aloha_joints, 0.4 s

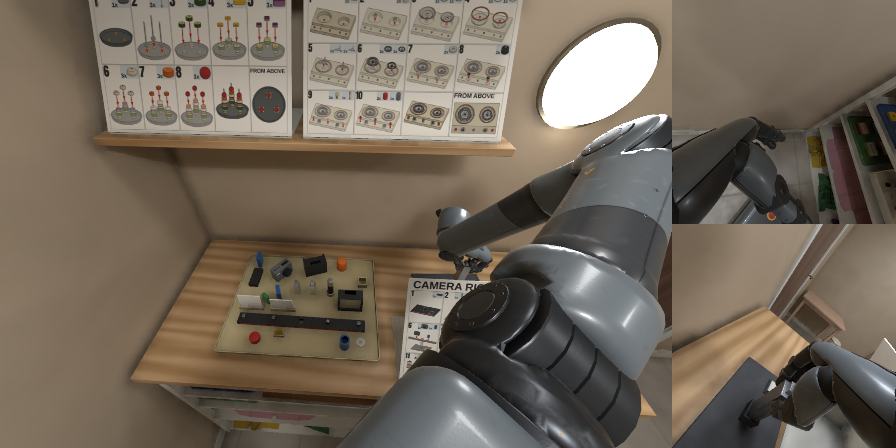R joints 31 108 -91 105 66 -58 155, 240 -682 1029, 2 0 -100, -65 -76 -1, 19, tips 17 29 123, 25 63 125, 6 64 124, -14 42 56. L joints -28 6 10 74 61 -35 19, 245 303 726, 26 -76 -60, -49 -64 59, 96, tips 17 13 122, 29 -106 123, 6 -107 125, -18 -107 121. Torso joints 893. Base. Head -40 42. Camera 115 -54 1655, 57 -48 -67, -64 -77 0
[-0.483, 0.107, 0.168, 1.292, 1.061, -0.606, 0.338, 1.00, 0.017, 0.013, 0.122, 0.029, -0.106, 0.123, 0.006, -0.107, 0.125, -0.018, -0.107, 0.121, 0.536, 1.885, -1.581, 1.835, 1.158, -1.018, 2.698, 0.19, 0.017, 0.029, 0.123, 0.025, 0.063, 0.125, 0.006, 0.064, 0.124, -0.014, 0.042, 0.056, 0.893, 0.000, 0.000, 0.000, -0.697, 0.732]

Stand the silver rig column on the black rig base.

[-0.482, 0.107, 0.169, 1.291, 1.063, -0.606, 0.337, 1.00, 0.017, 0.013, 0.122, 0.029, -0.106, 0.123, 0.006, -0.107, 0.125, -0.018, -0.107, 0.121, 0.528, 1.860, -1.584, 1.817, 1.149, -1.010, 2.710, 0.04, 0.019, 0.047, 0.118, 0.024, 0.052, 0.122, 0.006, 0.055, 0.121, -0.013, 0.042, 0.057, 0.893, 0.000, 0.000, 0.000, -0.696, 0.732]
